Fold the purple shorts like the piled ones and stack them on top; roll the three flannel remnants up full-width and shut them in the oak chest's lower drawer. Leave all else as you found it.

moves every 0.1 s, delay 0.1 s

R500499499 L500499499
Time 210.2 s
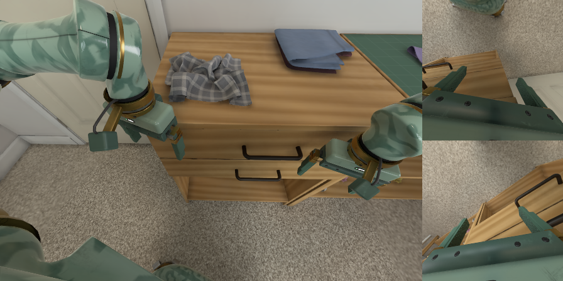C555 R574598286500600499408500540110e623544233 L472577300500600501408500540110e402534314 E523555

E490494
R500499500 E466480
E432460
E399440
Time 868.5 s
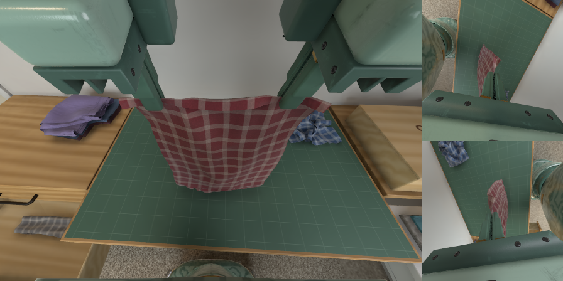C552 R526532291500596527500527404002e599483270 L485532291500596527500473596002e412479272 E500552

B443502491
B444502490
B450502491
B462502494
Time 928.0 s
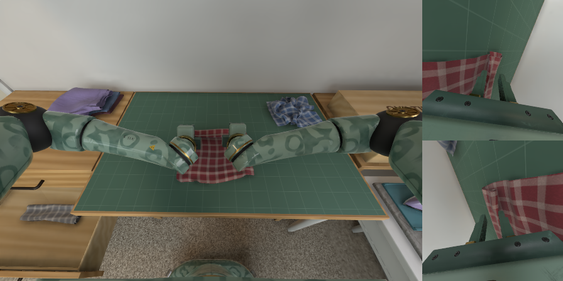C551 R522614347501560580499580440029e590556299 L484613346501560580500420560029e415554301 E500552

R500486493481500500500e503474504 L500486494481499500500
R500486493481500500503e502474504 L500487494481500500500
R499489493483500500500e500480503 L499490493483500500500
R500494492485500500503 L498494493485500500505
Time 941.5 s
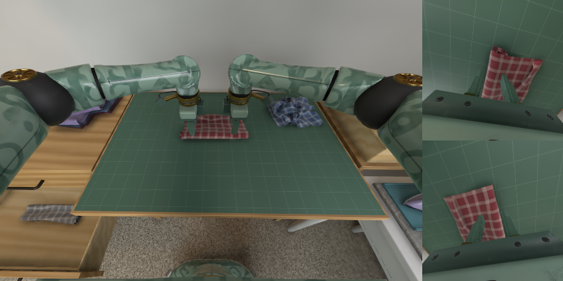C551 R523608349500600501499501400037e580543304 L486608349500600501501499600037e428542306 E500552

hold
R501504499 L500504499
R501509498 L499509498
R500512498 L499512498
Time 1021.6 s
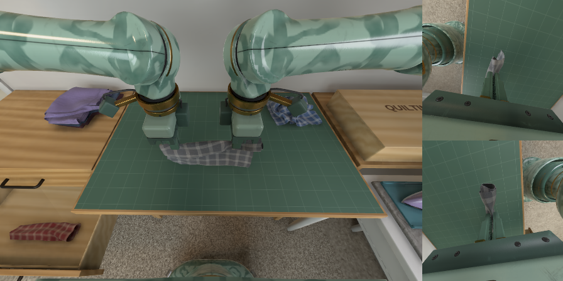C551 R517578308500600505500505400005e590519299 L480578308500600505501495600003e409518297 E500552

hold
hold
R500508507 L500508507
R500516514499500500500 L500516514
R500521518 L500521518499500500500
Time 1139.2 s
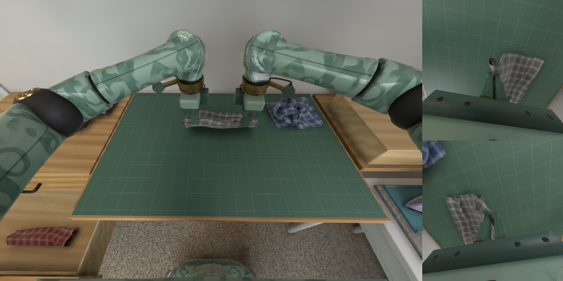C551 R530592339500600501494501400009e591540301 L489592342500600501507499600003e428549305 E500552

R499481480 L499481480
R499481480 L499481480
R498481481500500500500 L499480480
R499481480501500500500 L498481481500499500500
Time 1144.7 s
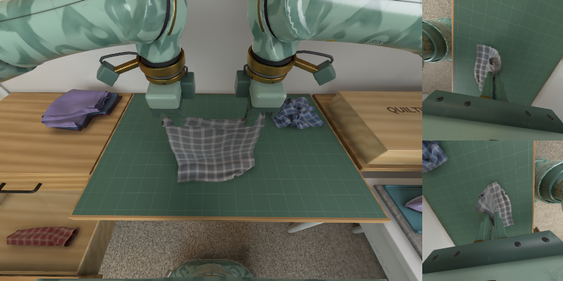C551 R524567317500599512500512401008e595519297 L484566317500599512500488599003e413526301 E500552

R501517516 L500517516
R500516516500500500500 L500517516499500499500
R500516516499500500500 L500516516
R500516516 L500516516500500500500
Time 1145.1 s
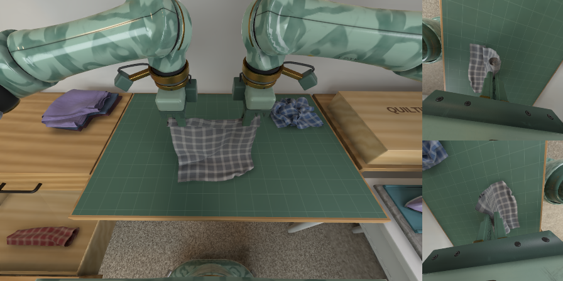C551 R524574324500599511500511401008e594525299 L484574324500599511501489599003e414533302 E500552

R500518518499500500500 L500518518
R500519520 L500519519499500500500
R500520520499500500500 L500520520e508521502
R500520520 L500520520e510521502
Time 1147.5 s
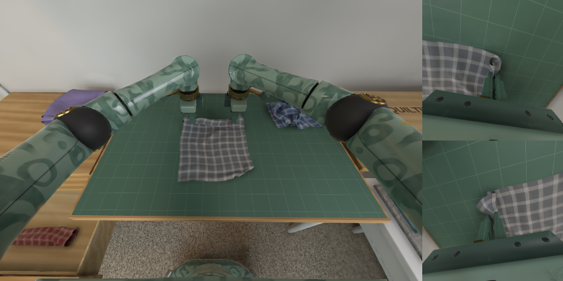C551 R524613363500600509500509400009e573552304 L484612363500600509501491600003e436559303 E500552

R500500494517500500500 L501500494517500499500
R501502494517500500500 L501501494517500499500
R500501495517500500500 L500501494518500500500
R500501493519500500500 L500502492519500500500
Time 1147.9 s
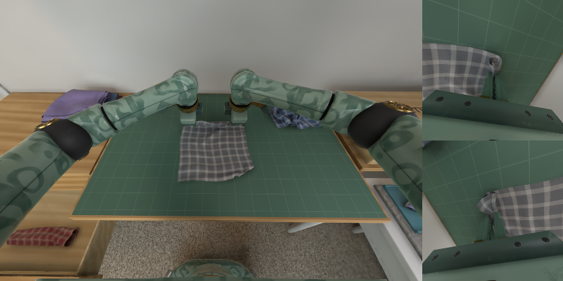C551 R524613361500594534500534406008e584555301 L484613361500594534500466594003e425564300 E500552

R501503492520500499500 L500503491519500500500
R500504491520500500500 L500503491520500500500
R500503492520500500495 L500503492520500500500
R500503493518500500500 L500504492518500500500
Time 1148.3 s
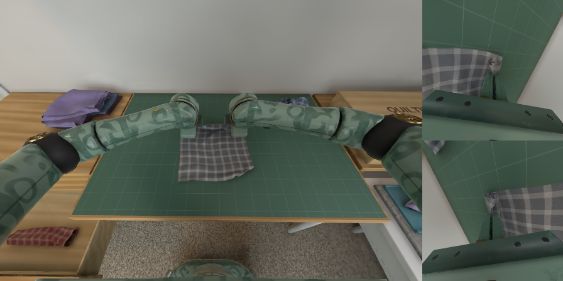C551 R524614358500581559500559419003e591560298 L484614358500581559500441581003e418570296 E500552

R500504494517500499500 L501504493517500500500
R500506494516500499500 L500505495516500500500
R501505495515500500500 L500505495515500500500
R500502497509500500500 L500502496510500500500
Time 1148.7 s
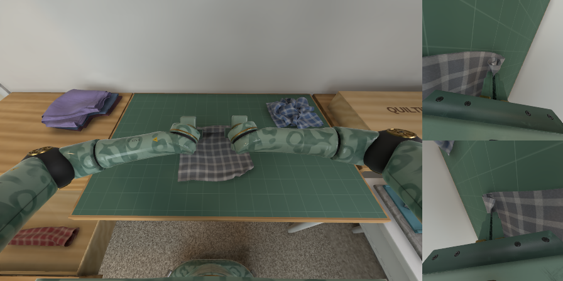C551 R524616355500564577500577436002e593567294 L484616355500564577500423564003e415577291 E500552

R500500499504500500500
L500499500
hold
R500499499500500500510 L500500500500500500510
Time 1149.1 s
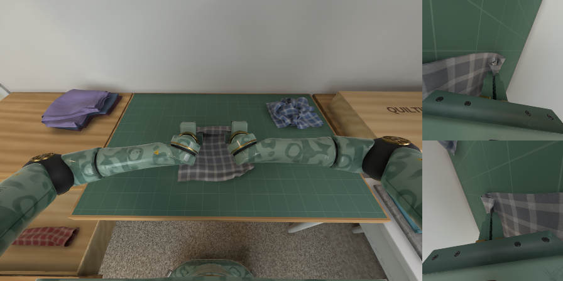C551 R524617354500557582500582443002e593569292 L484616355500557582500418557003e415579289 E500552

R500498500500500500507 L500498501500500500506
R500496502500500500515 L500496502500500500509
R500495503 L500495502
R500495503500500500524 L500496502500501500508
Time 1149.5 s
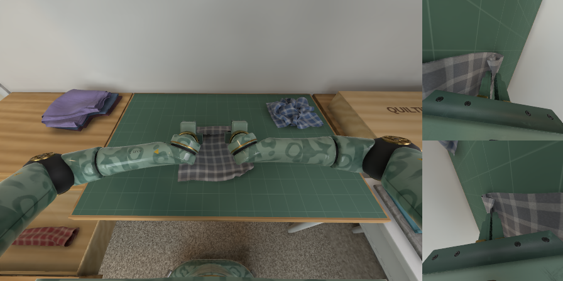C551 R524616355500557582500582443002e593569293 L484616355500557582500418557018e415579290 E500552

R500495502 L500495503
R500495502 L500495502500500500500
R500496497499500500500 L500495497
R500497490 L500496490498500500500
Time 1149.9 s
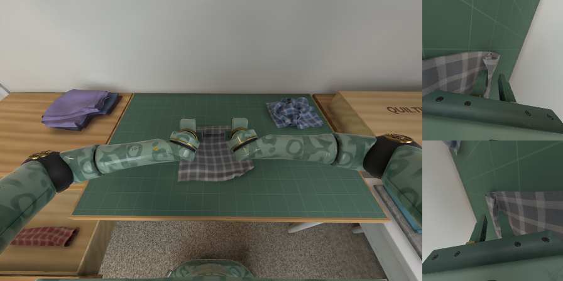C551 R524615356500557582500582443026e594568293 L484614356500557582501418557026e414578290 E500552

R500497485498500500500 L499498486497500500500
R500497485497500500503 L499497485497500500503
R500496489494500500500 L500495489495500500500
R500493494490500500500 L501493493491500500503
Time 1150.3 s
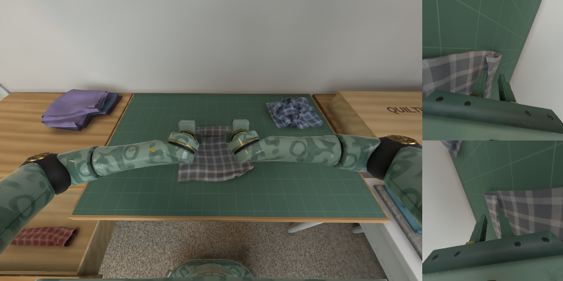C551 R524613351500560580500580440029e595568292 L484613351500560580501420560027e413579289 E500552

R500491496488500500500e500485507 L501491496488500500500
R500491496487500500503 L500491496487500500500
R499491495487500500500 L499491496487500500500
R499491495487500500500 L499491495487500500505
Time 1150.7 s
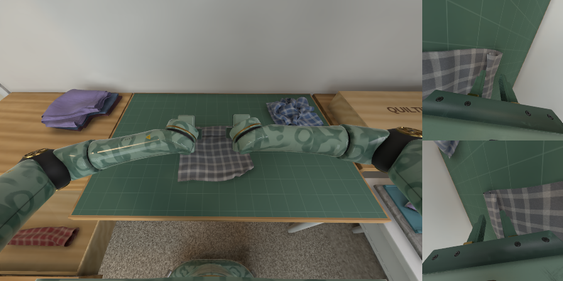C551 R524610349500572570500570428032e595563294 L484610349501572570500430572030e414576291 E500552

R500492490486500500500 L500493490485499500500
R500495483484500500505 L500495484484499500500
R500496479483500500500 L500497479483500501500
R499497478482500500503 L500497478482500501505
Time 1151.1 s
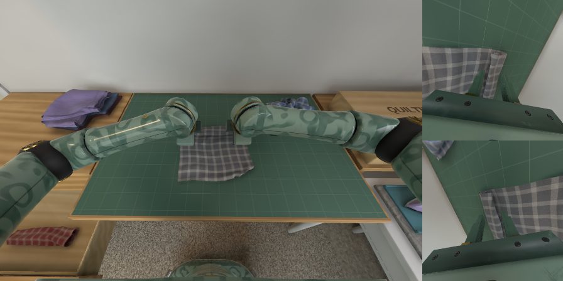C551 R524608345500585553500553415037e595558296 L484607345500585553500447585035e415572294 E500552

R499496478482500500500 L500496478482500500500
R500496479483500500500 L500496479483500500500
R500497485488500500500 L499497485488500500500
hold
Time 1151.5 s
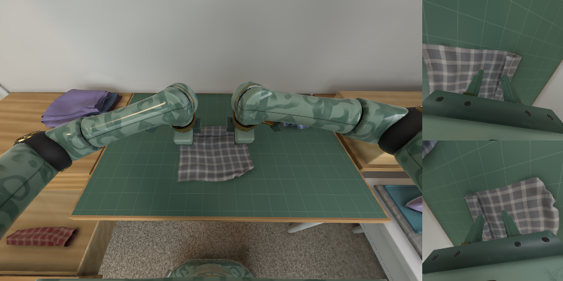C551 R524606336500595531500531405040e594554298 L484606336500595531501469595040e416567296 E500552

hold
hold
R501502487496500500500 L501502486496500500500
R501504474492500500500 L501504472492500500500
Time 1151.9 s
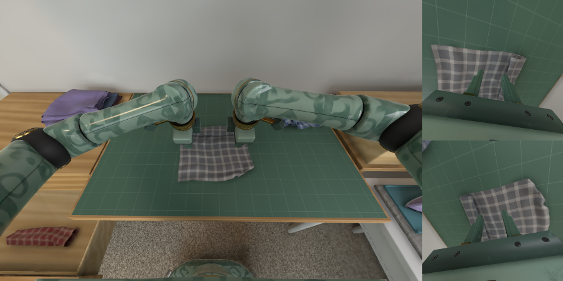C551 R524606334500597526500526403040e594553298 L484605335500596526501474596040e416566297 E500552

R501505468491500500500 L501505466491500500500
R501506469491501500500 L501505467491500500500
R501506469491500500500 L501506467491500501500
R501506469490500500500 L501506467490499501500
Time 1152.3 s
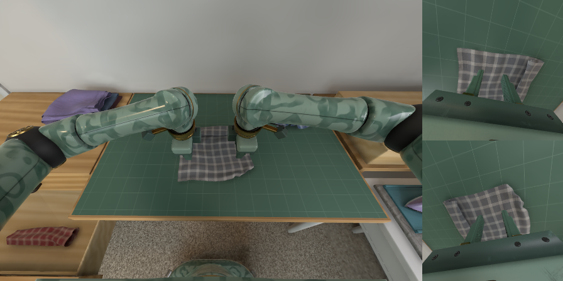C551 R525608323500599515499515401040e596552298 L484608323501599515501485599040e415565297 E500552

R501505468490500500500 L502506467490500500500
R501505471491500500500 L502505469491500500500
R500503481 L500503480
R500501493498500500500 L500500493498500500500
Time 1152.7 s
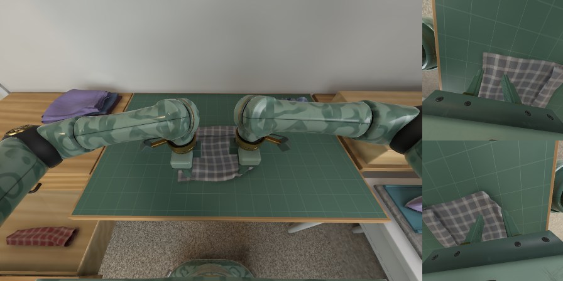C551 R525610310500600502500502400040e597552297 L485610309500600502500498600040e414564297 E500552

hold
hold
R495505499 L499506499e499508496
R491510497 L497512499e498513493
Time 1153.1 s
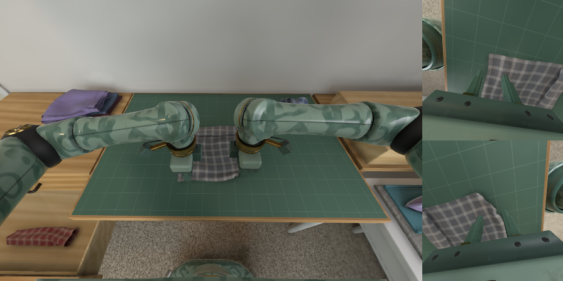C551 R525611308500600500499500400040e597553297 L485610307500600500501500600040e414564297 E500552

R488514496 L496515499
R489514497 L496514500
R494516498 L498515500
R498517499 L500515500
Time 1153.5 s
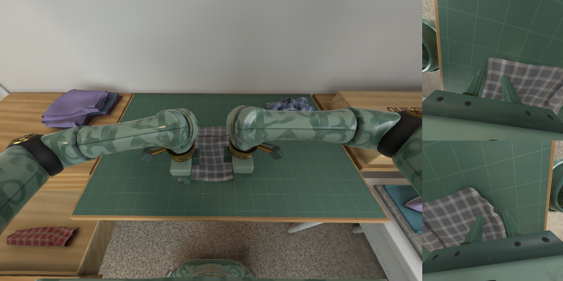C551 R521616307500600500500500400040e593556298 L484616307500600500500500600040e413569294 E500552

R500511500 L500509500
R500504500 L500503499
hold
hold
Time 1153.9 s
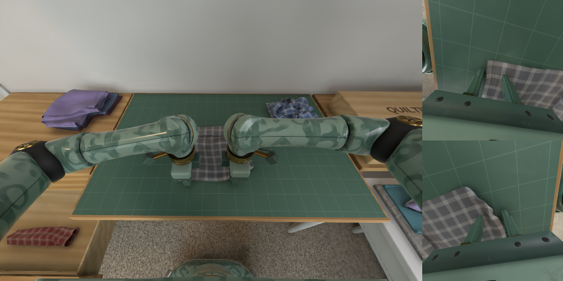C551 R520621307500600500499500400040e592560297 L483620308500600501500499600040e413572293 E500552

hold
L500502499
hold
hold
R500501500500500500492 L500502499499500500492
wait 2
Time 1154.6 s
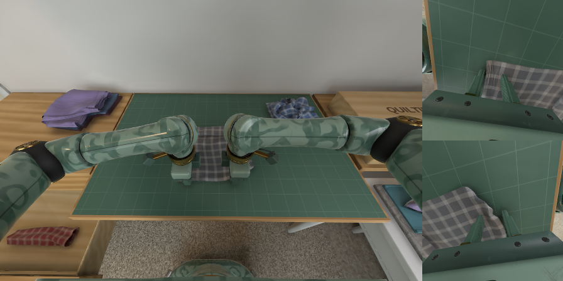C551 R520621307500600501499501400035e592560297 L483620308500600501500499600033e413572293 E500552

R500501499499500500500
hold
hold
hold
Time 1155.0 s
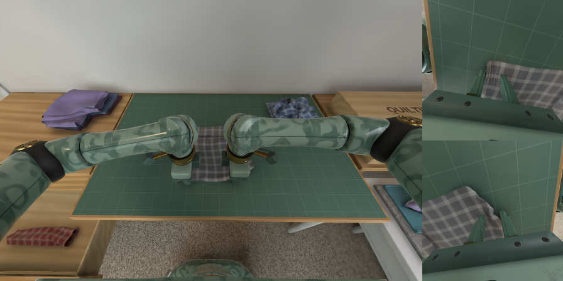C551 R520621308500600500499500400032e592560297 L483620308500600501500499600033e413572293 E500552

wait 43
R500501499499500500490 L500502499499500500490
R500501499499500500490 L500502499499500500490
L500502499499500500490
hold
R500502498500499500490 L500502498499500500490
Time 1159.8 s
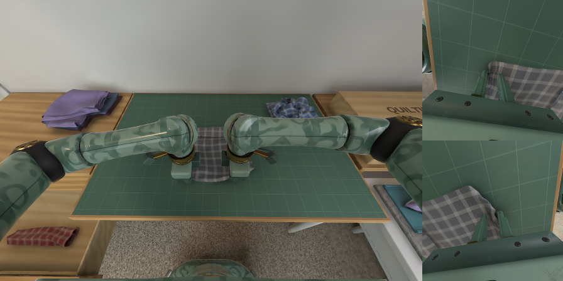C551 R520621308500600500499500400023e592559297 L483620308500600501500499600023e413572293 E500552

R500502498500499500490 L500502498499500500490
R500501498499500500503
hold
hold
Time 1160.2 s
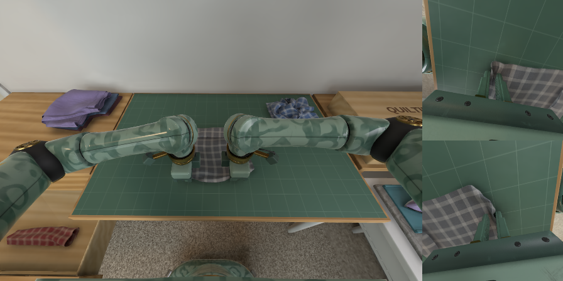C551 R520621307500600500500500400016e592560297 L483620308500600501500499600014e413572293 E500552

hold
R501502499500500500492 L500502499499500500495
hold
L500502500500500500500
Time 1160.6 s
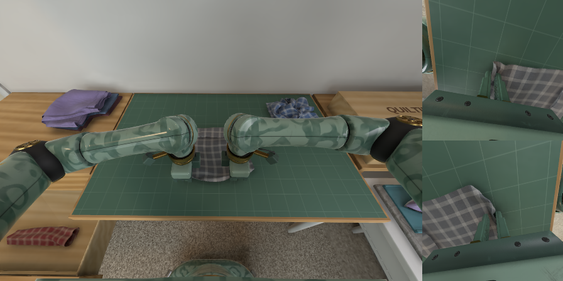C551 R520621308500600500499500400007e592560297 L483620308500600500500500600009e413572293 E500552

R500501499499500500503
R500501499499500500495
hold
hold
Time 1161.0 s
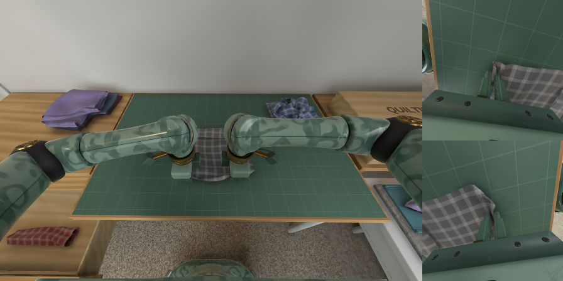C551 R520621307500600500499500400007e592560297 L483620308500600500500500600009e413572293 E500552

hold
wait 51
R500494503501500500500 L500495503501500500500
R500487506503500500500 L500488505502500500500
R500482507504500500500 L500483507503500500495
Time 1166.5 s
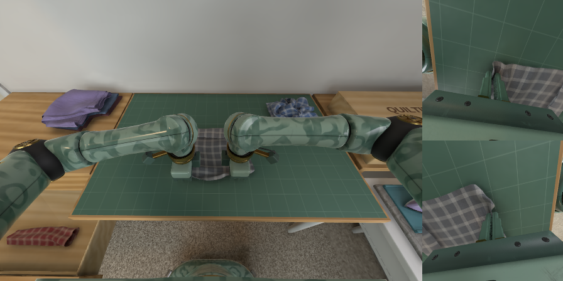C551 R520619308500600501499501400002e592559297 L483618308500600501500499600007e413571293 E500552

R500481506503500500500 L500482507504500500500
R500481506503500500500 L500481507504500500493
R500482507503500500500e500491502 L500482507503500500500
R501483510504500500500 L500483510503500500500
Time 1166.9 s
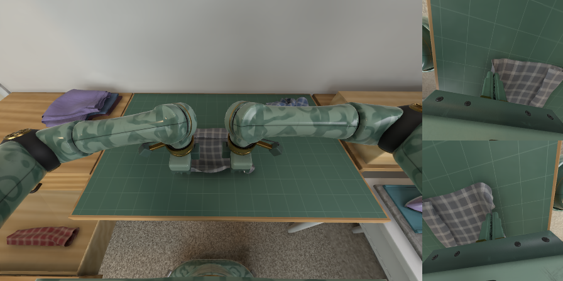C551 R520612311500600506499506400002e593554299 L483611311500600506500494600002e413566296 E500552

R501484513504500500500 L500484513504500500500e501493504
R500484515505500500500 L500484515505500500500e502494503
R500484515505500500500 L500485515505500500500
R500484515505500500500 L500484515505500500500
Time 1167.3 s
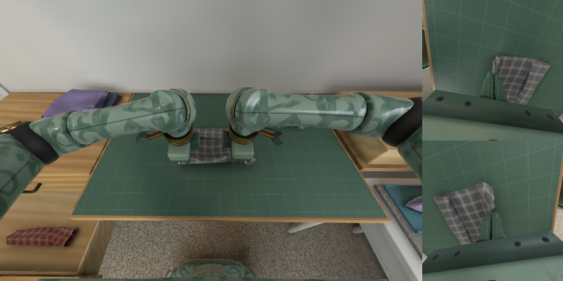C551 R520605316500599512499512401002e593550299 L483604317500599512500488599002e413562297 E500552

R500485514505500500500 L500484515506500500500
R500484515505500500500 L500485515506500500500
R500484515506500500500 L500485515505500500500
R500484515505500500500 L500484515505500500500
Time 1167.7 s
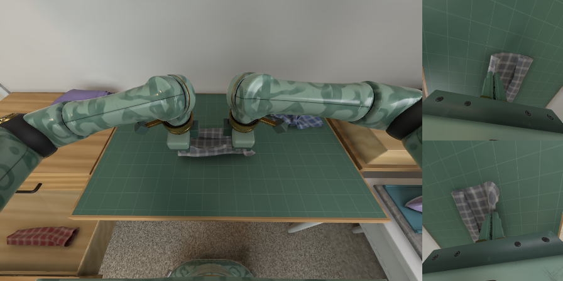C551 R520598323500598519499519402002e593546300 L483598323500598519500481598002e413558299 E500552

R500484515505500500500 L500484515505500500500
R500485517507500500500 L500485517507500500500
R500487519509500499500 L500487520508500500500
R500487520509500500500 L500487521509500500500
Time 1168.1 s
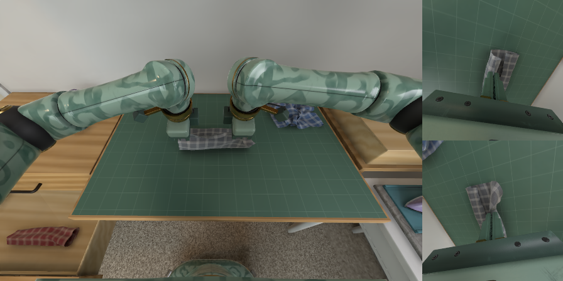C551 R521592330500596527499527404002e592543300 L483592330500596527500473596002e414555300 E500552

R500487520508500500500 L500487520509500500500e504502501
R500487520508500500500 L501487520509500500500
R500487520509500500500 L501488520509500500500
R500487520509500500500 L500487521509500500500
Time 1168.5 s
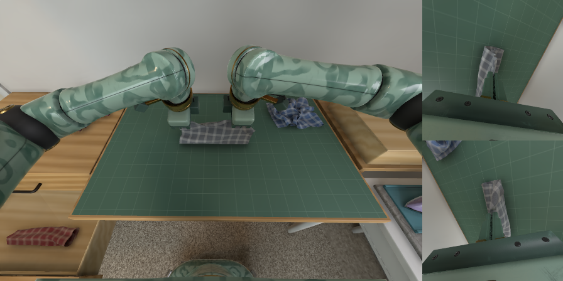C551 R520587339500592538500538408002e591541301 L484587339500592539500461592002e416555301 E500552

R500488519509500500500 L500487519509500500500
R500492512 L500492512
L500497504
hold
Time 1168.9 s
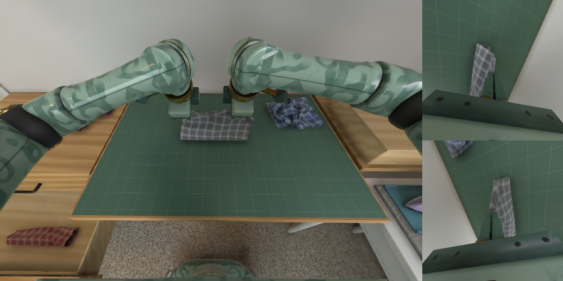C551 R520583345500588547499547412002e591541301 L483583346500588547500453588002e417555301 E500552

hold
hold
hold
hold
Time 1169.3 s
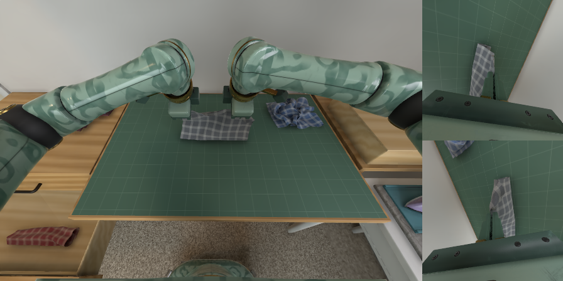C551 R520583345500588547499547412002e591541301 L483583346500588547500453588002e417555301 E500552

hold
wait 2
R500500508504500500500 L500498509504500500500
R500500517507500500500e498511500 L500498518507500500500
R500500522508500500500 L500498522508500500500
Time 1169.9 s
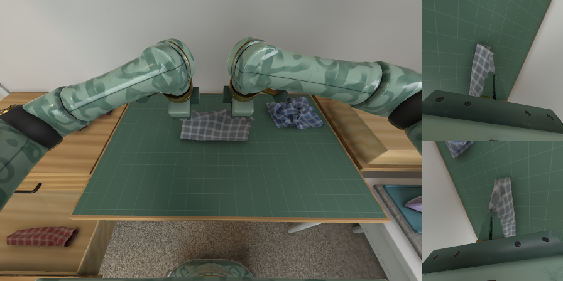C551 R521583346500587548499548413002e591541301 L483582347500587549500451587002e417555301 E500552

R501500522508500500500 L501498522508501500500
R500500521509500500500 L500496522509500500500
R500500520509500500500 L500497521509500500500
R500504519507500500500 L500503520507500500500
